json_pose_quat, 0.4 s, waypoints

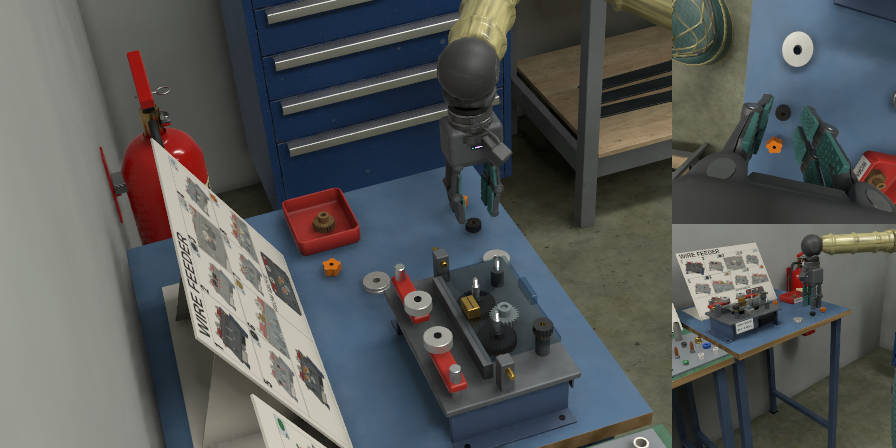R 633 -393 60, 0 0 -100, 94 -35 0, 38. Camera 1401 611 1009, -37 -70 -61, -84 54 -11
{"arm": {"position": [0.633, -0.393, 0.060], "rotation": [0.002, -0.822, -0.569, 0.000], "gripper": 0.038}}

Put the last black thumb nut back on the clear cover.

{"arm": {"position": [0.630, -0.397, 0.056], "rotation": [-0.001, -0.808, -0.589, 0.002]}}
